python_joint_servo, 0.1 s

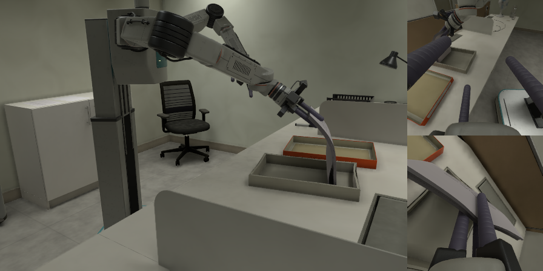R joints 86 58 71 107 3 67 -14, 741 -329 214, 78 -19 -59, 57 -17 81, 18. L joints 122 45 24 115 58 -51 59, 509 55 311, 2 -97 -22, -98 -7 21, 116. Torso joints 767. Camera 484 -1407 462, -12 96 -27, 99 12 -2
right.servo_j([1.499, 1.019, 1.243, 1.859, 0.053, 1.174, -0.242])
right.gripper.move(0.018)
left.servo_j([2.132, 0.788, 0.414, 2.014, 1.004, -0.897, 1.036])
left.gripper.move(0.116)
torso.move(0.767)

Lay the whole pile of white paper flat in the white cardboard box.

right.servo_j([1.471, 1.026, 1.215, 1.900, 0.015, 1.197, -0.205])
right.gripper.move(0.015)
left.servo_j([2.129, 0.787, 0.415, 2.012, 1.005, -0.898, 1.037])
